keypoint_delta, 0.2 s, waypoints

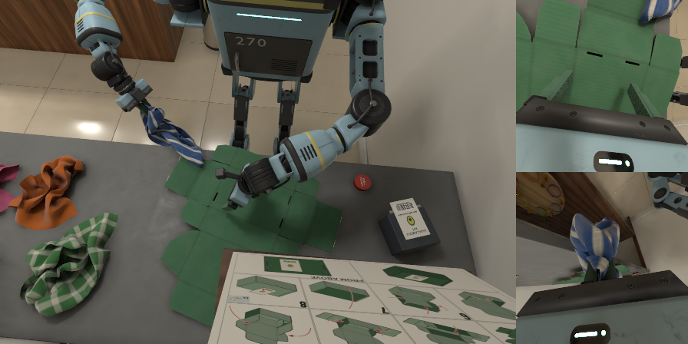R -337 852 627, 53 78 -34, 54 -1 84, 5. L -52 841 345, -39 91 16, 37 -1 93, 100. Base. Camera 896, 3 90 44, 100 -3 0

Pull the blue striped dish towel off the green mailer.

R501500500502500505496500496 L500500499499501496502501504 B499500500
